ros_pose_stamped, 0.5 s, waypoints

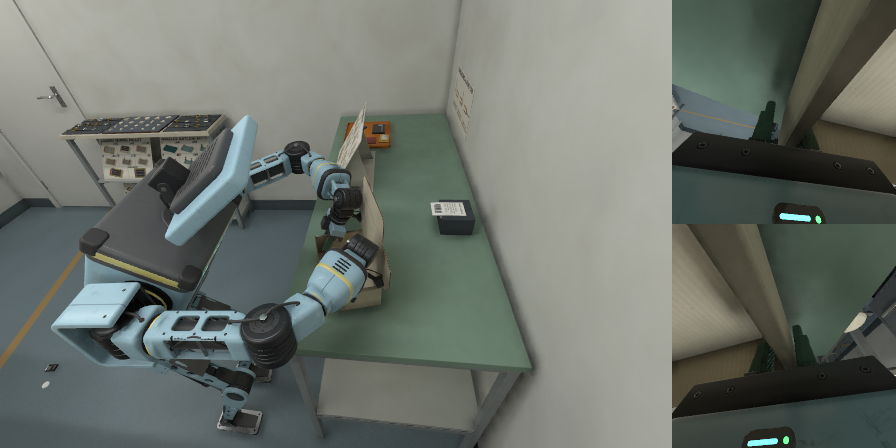R 506 -41 37, -41 -13 -90, 21 -98 5, 25. L 453 207 36, -43 -4 -90, 21 -98 -5, 25. Base. Camera 622 -586 802, -12 76 -64, 99 8 -8
right_pose: {position: {x: 0.5058, y: -0.0406, z: 0.0370}, orientation: {x: 0.970, y: 0.096, z: -0.218, w: 0.046}}
right_gripper: {position: 0.0251}
left_pose: {position: {x: 0.4528, y: 0.2068, z: 0.0362}, orientation: {x: -0.969, y: -0.111, z: 0.222, w: 0.003}}
left_gripper: {position: 0.0250}
base: {forward: 0.0000, left: 0.0000, turn_left: 0.000}

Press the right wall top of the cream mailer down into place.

right_pose: {position: {x: 0.5057, y: -0.0405, z: 0.0295}, orientation: {x: 0.970, y: 0.096, z: -0.218, w: 0.047}}
right_gripper: {position: 0.0131}
left_pose: {position: {x: 0.4531, y: 0.2054, z: 0.0287}, orientation: {x: -0.969, y: -0.111, z: 0.222, w: 0.003}}
left_gripper: {position: 0.0133}
base: {forward: 0.0000, left: -0.0001, turn_left: 0.000}
